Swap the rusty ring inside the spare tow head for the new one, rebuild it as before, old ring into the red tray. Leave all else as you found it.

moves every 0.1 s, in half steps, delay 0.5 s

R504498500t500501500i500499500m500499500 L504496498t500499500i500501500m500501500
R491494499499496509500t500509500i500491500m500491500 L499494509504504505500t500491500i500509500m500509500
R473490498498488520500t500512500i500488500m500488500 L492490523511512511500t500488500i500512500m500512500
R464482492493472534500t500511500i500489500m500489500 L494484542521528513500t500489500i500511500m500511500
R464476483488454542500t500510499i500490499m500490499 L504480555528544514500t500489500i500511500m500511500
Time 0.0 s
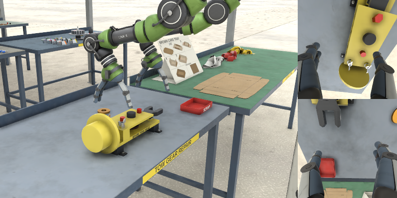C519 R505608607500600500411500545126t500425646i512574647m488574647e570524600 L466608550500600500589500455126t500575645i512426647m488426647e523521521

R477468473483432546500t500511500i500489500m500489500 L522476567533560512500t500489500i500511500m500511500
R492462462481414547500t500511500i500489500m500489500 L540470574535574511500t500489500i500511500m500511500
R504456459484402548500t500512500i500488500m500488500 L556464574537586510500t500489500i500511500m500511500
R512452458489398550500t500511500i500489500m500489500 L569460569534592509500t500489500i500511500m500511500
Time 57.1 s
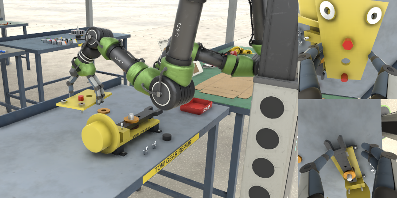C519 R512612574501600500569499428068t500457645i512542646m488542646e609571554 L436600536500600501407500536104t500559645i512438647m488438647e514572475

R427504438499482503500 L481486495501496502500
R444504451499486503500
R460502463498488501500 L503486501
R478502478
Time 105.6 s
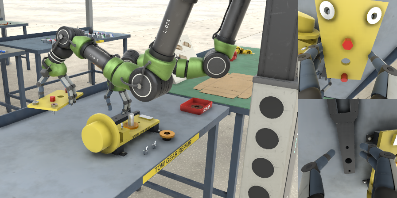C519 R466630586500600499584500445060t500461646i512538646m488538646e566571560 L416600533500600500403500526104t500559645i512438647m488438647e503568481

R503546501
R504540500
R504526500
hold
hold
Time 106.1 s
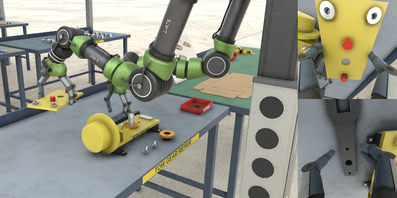C519 R466634586501600500583499445060t500461646i512538646m488538646e566571560 L416600533500600500403500526104t500559645i512438647m488438647e503568481

hold
Rt500504500i500496500m500496500
Rt500505500i500495500m500495500
Rt500505500
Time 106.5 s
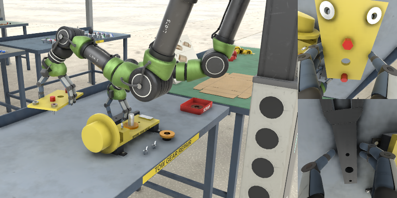C519 R466640586501600500583499444060t500461646i512538646m488538646e565570560 L416600533500600500403500526104t500559645i512438647m488438647e503568481

Rt500505500i500495500m500495500
Rt500505500i500495500m500495500
Rt500505500
Rt500505500i500495500m500495500
Rt500505500i500496500m500495500
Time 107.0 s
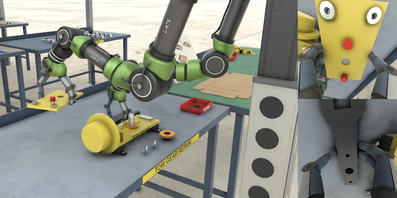C519 R466640586500600500583500444053t500464646i512534646m488534646e565570560 L416600533500600500403500526104t500559645i512438647m488438647e503568481

Rt500501500i500500501m500500501
Rt500519494i500487497m500487497
Rt500536484i500472490m500473490
Rt500546472i500462483m500462483
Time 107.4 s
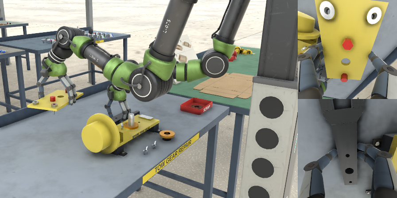C519 R466640586500600500583500444044t500469646i512530646m488530646e565570560 L416600533500600500403500526104t500559645i512438647m488438647e503568481

Rt500545474
Rt500545474i500462483m500462483
hold
hold
R504496500
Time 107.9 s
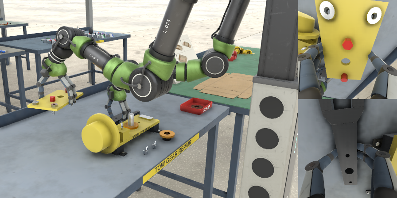C519 R466640586501600500583499444039t500472644i512528646m488528646e565570560 L416600533500600500403500526104t500559645i512438647m488438647e503568481

R504484500
R504470500
R502454499
R500434500
R499410498
R503384498
R504370495
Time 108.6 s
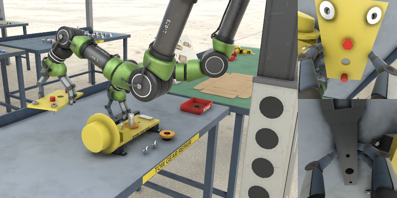C519 R467640586501600500583499444039t500472644i512528646m488528646e565570560 L416600533500600500403500526104t500559645i512438647m488438647e503568481

R509370492
R527390475
R549414456
R571442434498500501500
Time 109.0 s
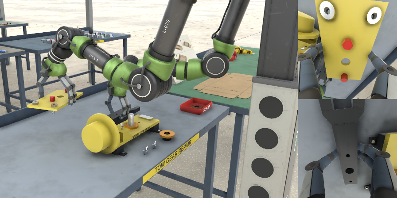C519 R467632586501600500583499444039t500472644i512528646m488528646e566571560 L416600533500600500403500526104t500559645i512438647m488438647e503568481

R586464421
R594478414
R594486414499500503500
R585488423
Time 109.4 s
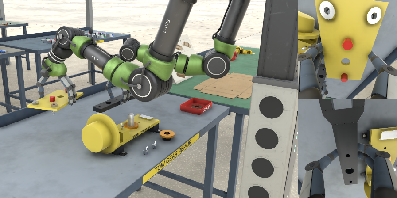C519 R469613584501600500583500444039t500472644i512528646m488528646e569571559 L416600533500600500403500526104t500559645i512438647m488438647e503568481

R572492436
R551500457498500501500t500544475
R534508471
hold
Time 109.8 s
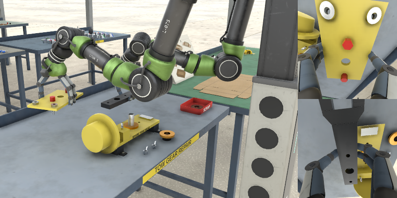C519 R481610572500600500583500444039t500472644i512528646m488528646e582573556 L416600533500600500403500526104t500559645i512438647m488438647e503568481

R510500494
hold
hold
hold
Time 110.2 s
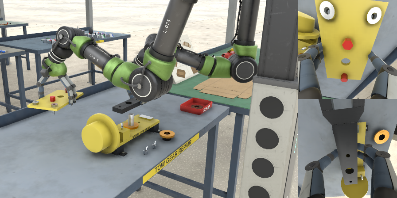C519 R491611563499600500583501444039t500472644i512528646m488528646e592574555 L416600533500600500403500526104t500559645i512438647m488438647e503568481

hold
hold
hold
hold
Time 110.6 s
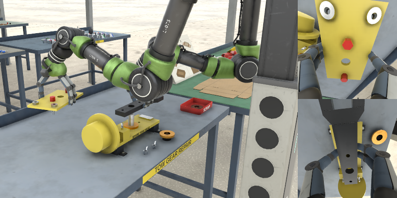C519 R492613562499600499583500444039t500472644i512528646m488528646e593573555 L416600533500600500403500526104t500559645i512438647m488438647e503568481

R502500499497498499500
R502510499496498498500
R502522499
R502528499498500497500
R504532500
R504534500
R504534500
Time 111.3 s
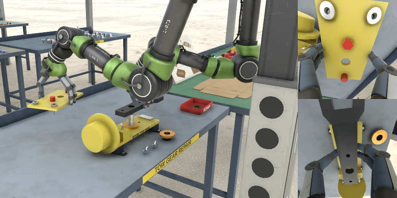C519 R492614562500600498584499445039t500472644i512528646m488528646e593573555 L416600533500600500403500526104t500559645i512438647m488438647e503568481

R504532500
R503528498
R503522498
R503510498t500543476i500461482m500461482
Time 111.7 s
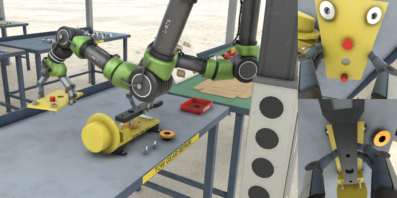C519 R492620562502600497584497445039t500472644i512528646m488528646e592574555 L416600533500600500403500526104t500559645i512438647m488438647e503568481

R504500500
hold
hold
hold
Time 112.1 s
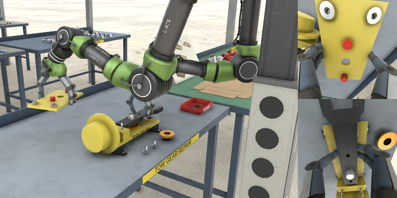C519 R492628562502600497583497445039t500472644i512528646m488528646e593573555 L416600533500600500403500526104t500559645i512438647m488438647e503568481

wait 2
R504502500t500524491i500479493m500479493
Rt500499500i500499500m500499500
Rt500498500i500501500m500501500
Rt500498500i500502500m500502500
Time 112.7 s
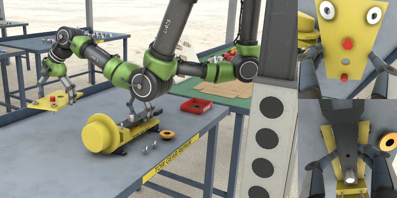C519 R492628562501600497584497445039t500472644i512528646m488528646e593573555 L416600533500600500403500526104t500559645i512438647m488438647e503568481

Rt500498500i500503500m500503500
Rt500494500i500507500m500507500
Rt500492501
Rt500494501
Rm500502500
